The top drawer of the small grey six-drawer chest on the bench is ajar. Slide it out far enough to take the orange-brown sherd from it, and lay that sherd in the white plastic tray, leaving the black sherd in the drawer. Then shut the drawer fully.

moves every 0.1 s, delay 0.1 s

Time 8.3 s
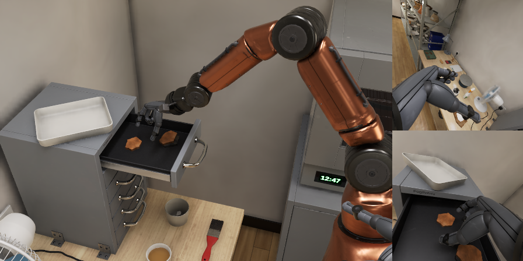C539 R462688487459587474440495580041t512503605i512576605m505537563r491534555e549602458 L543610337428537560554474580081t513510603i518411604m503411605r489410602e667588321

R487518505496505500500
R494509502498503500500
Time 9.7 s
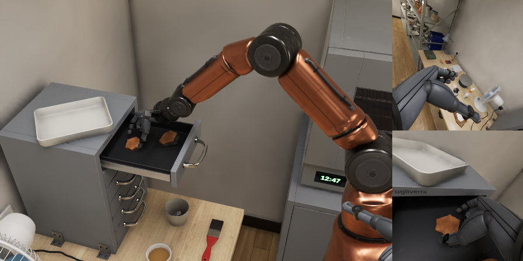C539 R456696491456586473448500586041t512503605i512576605m505537563r491534555e543608457 L543610337429537560554474580081t513510603i518411604m503411605r489410602e667588321

R499501499
R498503499
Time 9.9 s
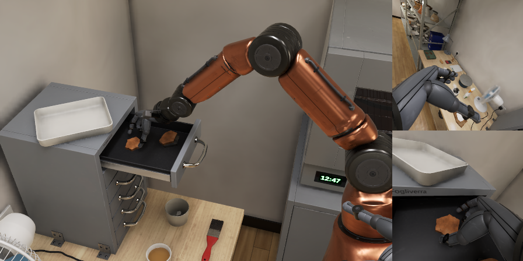C539 R456696491456586473448500586041t512503605i512576605m505537563r491534555e543608457 L543610337428537560554474580081t513510603i518411604m503411605r489410602e667588321

R498505499
R498505498
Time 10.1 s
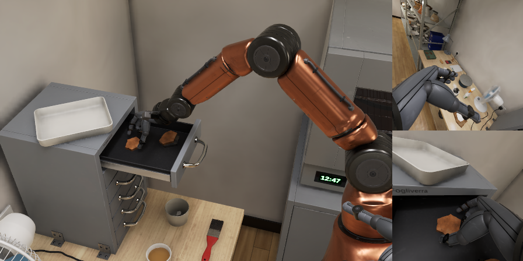C539 R455697491456586473448500586041t512503605i512576605m505537563r491534555e542609457 L543610337429537560554474580081t513510603i518411604m503411605r489410602e667588321

R497504498
R497504499
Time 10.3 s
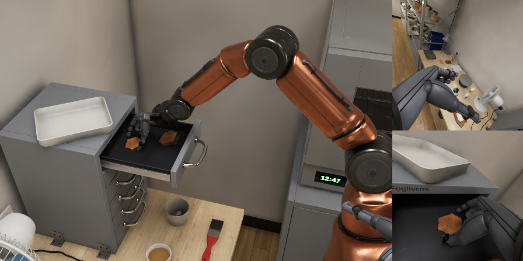C539 R454698490456586473448500586041t512503605i512576605m505537563r491534555e541610457 L543610337429537560554474580081t513510603i518411604m503411605r489410602e667588321

R499504499
R500505499
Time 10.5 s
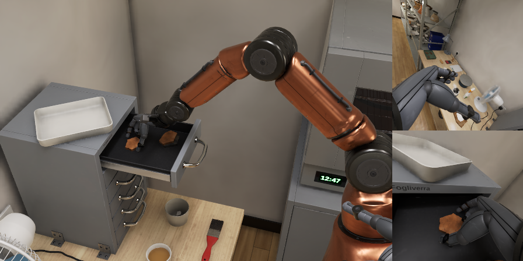C539 R454699490456586473448500586041t513503605i512576605m505537563r491534555e541610457 L543610337429537560554474580081t513510603i518411604m503411605r489410602e667588321

R500500500
hold
